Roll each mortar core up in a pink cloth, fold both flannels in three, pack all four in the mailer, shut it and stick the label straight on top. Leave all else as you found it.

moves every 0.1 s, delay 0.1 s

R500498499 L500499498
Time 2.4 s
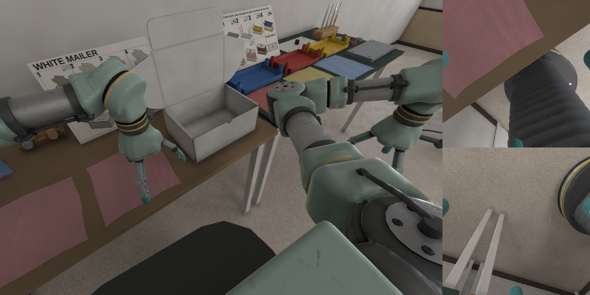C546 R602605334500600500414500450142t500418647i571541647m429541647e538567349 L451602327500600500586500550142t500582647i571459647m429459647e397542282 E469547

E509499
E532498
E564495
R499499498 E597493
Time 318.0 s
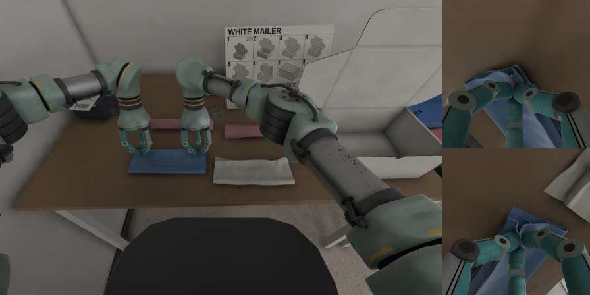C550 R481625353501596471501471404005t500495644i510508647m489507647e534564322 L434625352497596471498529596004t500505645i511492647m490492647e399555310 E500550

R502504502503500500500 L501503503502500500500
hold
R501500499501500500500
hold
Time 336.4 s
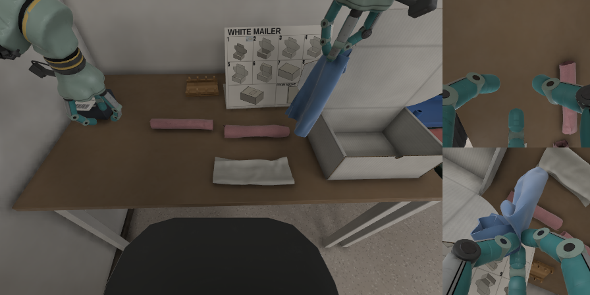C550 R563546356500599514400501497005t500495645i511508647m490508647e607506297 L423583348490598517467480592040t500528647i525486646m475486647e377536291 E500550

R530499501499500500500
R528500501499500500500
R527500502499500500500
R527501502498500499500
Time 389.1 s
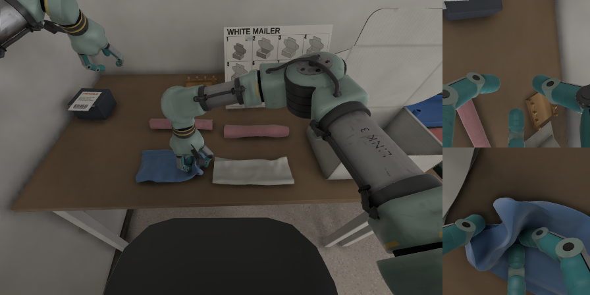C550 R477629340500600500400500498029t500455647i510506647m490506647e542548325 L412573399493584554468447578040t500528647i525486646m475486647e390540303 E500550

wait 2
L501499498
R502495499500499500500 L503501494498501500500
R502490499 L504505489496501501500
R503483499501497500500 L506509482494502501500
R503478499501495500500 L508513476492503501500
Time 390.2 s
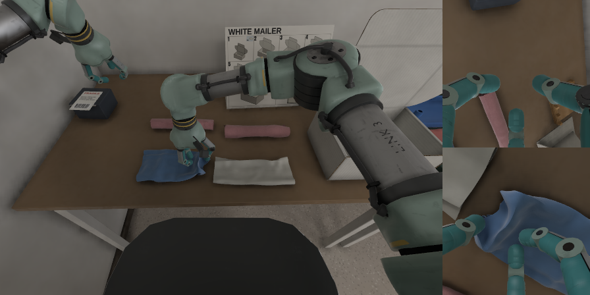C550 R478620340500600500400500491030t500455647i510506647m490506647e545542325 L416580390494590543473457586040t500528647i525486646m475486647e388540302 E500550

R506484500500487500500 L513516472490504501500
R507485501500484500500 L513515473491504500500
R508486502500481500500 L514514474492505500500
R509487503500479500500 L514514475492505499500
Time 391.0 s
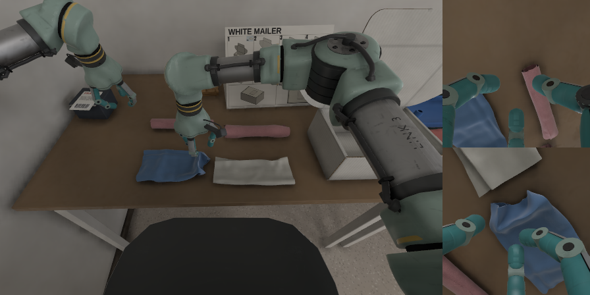C550 R483611342500600500413500451030t500455647i510506647m490506647e550540325 L425591372498597524482476595040t500528647i525486646m475486647e386542300 E500550

R508493503500478500500 L513511480494504500500
R508494503500478500500 L513511481494504500500
R507495503500478500500 L512511481494504500500
R507496503500479500500 L512512482495504500500
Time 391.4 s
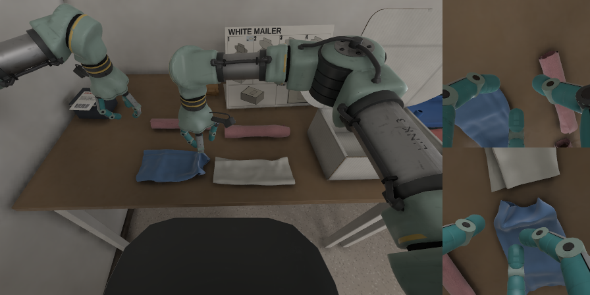C550 R485608344500600500429500430030t500455647i510506647m490506647e553542326 L429596365499599517487483598040t500528647i525486646m475486647e386543300 E500550

R506496502500478500500 L512513482495503500500
R506497502500478500500 L511513482495503500500
R505497501500478500500 L511513482495503500500
R505497502500478500500 L511512483495504500500
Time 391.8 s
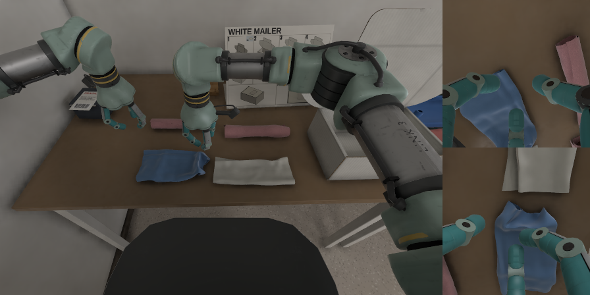C550 R487608345500600500450500413030t500455647i510506647m490506647e555544326 L433601359500599510491490599040t500528647i525486646m475486647e386546301 E500550

R505497501500478500500 L511512484495504500500
R505497501500478500500 L511512485495504500500
R505498501501479500500 L510512485496503500500
R505498501501479501500 L510511486496503500500
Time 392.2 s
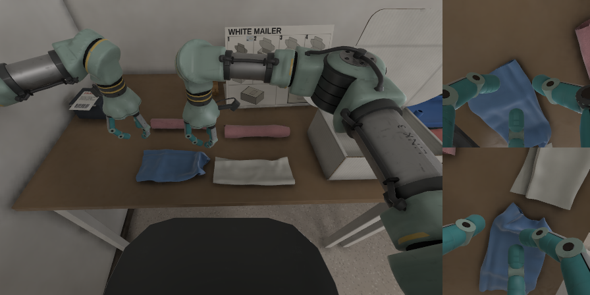C550 R488607346500600500476500403030t500455647i510506647m490506647e556547326 L436606353500600504496496600040t500528647i525486646m475486647e386548301 E500550

R504498501500482500500 L508509489
R503499501500486500500 L506507492498502500500
R502498500500492500500 L504503495
R501499499
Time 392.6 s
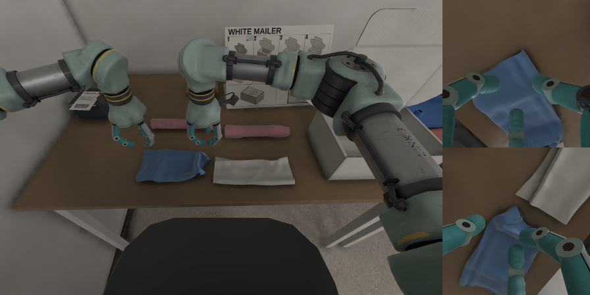C550 R490607347500600500498500400030t500455647i510506647m490506647e557549326 L439610349500600501499499600040t500528647i525486646m475486647e387550302 E500550

hold
hold
hold
Lt500506500i494503501m506503501
hold
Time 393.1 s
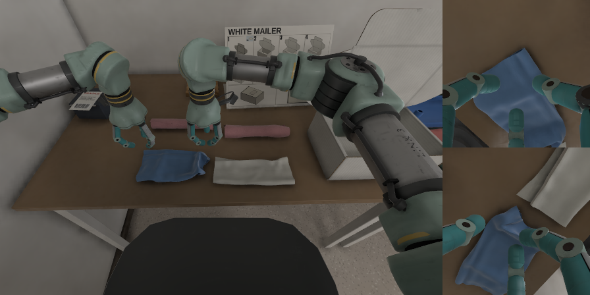C550 R490607347500600500501500400030t500455647i510506647m490506647e557549326 L440610349500600500499500600040t500528647i524486646m476486647e387550302 E500550

Li494503501m506503501
Li494503501m507504500
Li494504500m508504499
Li493504499m508505498
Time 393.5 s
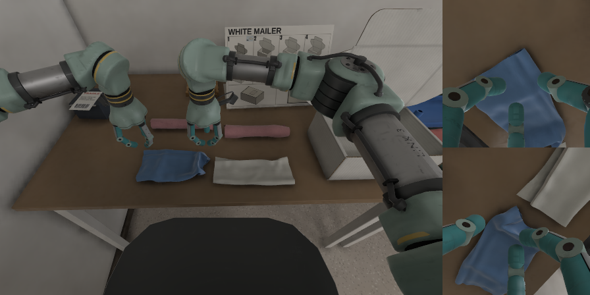C550 R490607347500600500501500400030t500455647i510506647m490506647e557549326 L440610349500600500499500600033t500534647i517490648m483490648e387550302 E500550

Li494504499
Li496502499
hold
hold
Rt500503500m512493493
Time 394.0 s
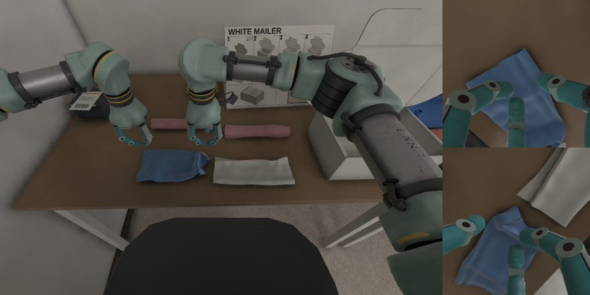C550 R490607347500600500501500400030t500455647i510506647m490506647e557549326 L440610349500600500499500600022t500534647i511494647m490494646e387550302 E500550

hold
Rt500503500m512493492
Rm508496494
Rm506497495
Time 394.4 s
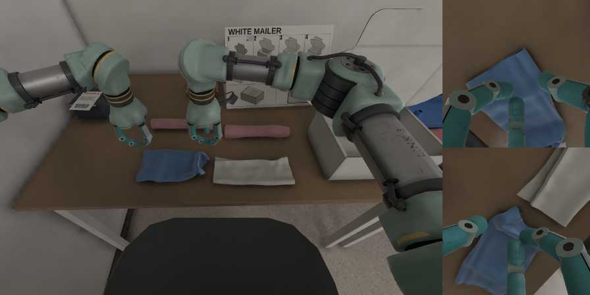C550 R490607347500600500501500400021t500458647i511506647m500499641e557549326 L439610349500600500499500600022t500534647i510494647m490494646e387550302 E500550

Rm504499495
Rm503499496
Rm502499496
Rm502499496
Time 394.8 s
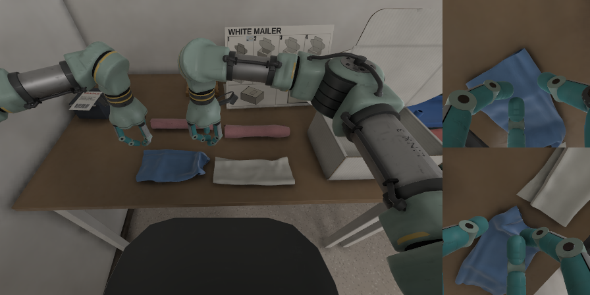C550 R490607347500600500501500400025t500459647i511506647m508496632e557549326 L439610349500600500499500600022t500534647i510494647m490494646e387550302 E500550

Rm502499496
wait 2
R500500497m500500499 L502502499
R500503494 L504506500
R499506491500501500500 L506511501
R499509489500502500500 L508514502
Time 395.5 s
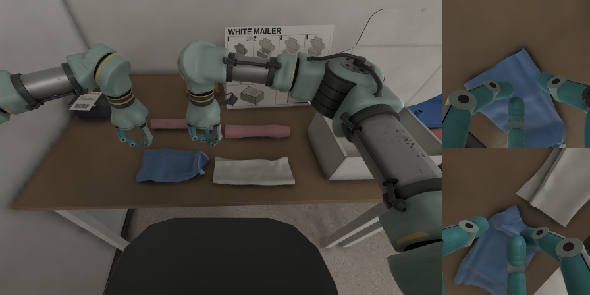C550 R489608346500600500501500400027t500459647i511506647m509495629e557550326 L440612349500600500499500600022t500534647i510494647m490494646e387551302 E500550

R498510487500503500500 L509515503
R498511486 L510516503
R497511486500502500500 L510517503
R497512487500502500500 L509517503
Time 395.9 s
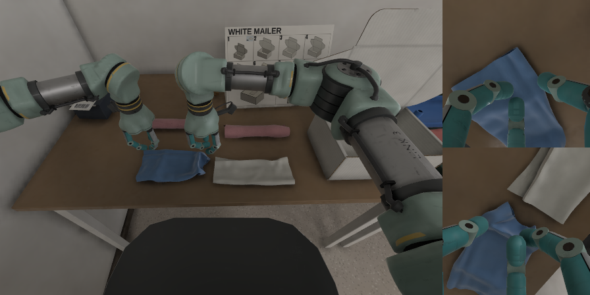C550 R488612342500600500498500400027t500459647i511506647m509495629e557551326 L443618350500600500499500600022t500534647i510494647m490494646e389554304 E500550

R497513487500503500500 L508517503
R498513488 L507517502
R498512490500502500500 L505514501
R499509492500502500500 L504511500
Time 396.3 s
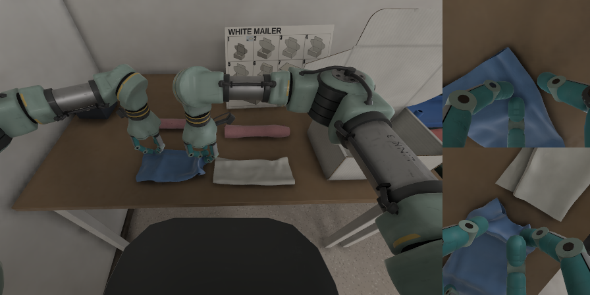C550 R487617338500600500495500400027t500459647i511506647m509495629e557554326 L445625352500600500499500600022t500534647i510494647m490494646e392558306 E500550

R500507495 L502507499
R500506496 L501505498
R500506497500501501500 L501504499
R500505497 L501504499
